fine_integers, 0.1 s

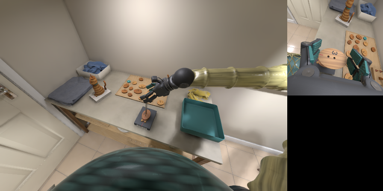R 532 14 248, 23 68 -70, 95 -32 1, 84. Base. Head 4 46. Camera 130 5 657, 69 5 -72, 7 -100 0
53219,1387,24814,-20627,-14895,-8731,8448,0,0,0,706,8107

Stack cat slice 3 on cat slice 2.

52006,1988,24182,-20434,-14555,-9032,7472,-6,0,-3,701,8105
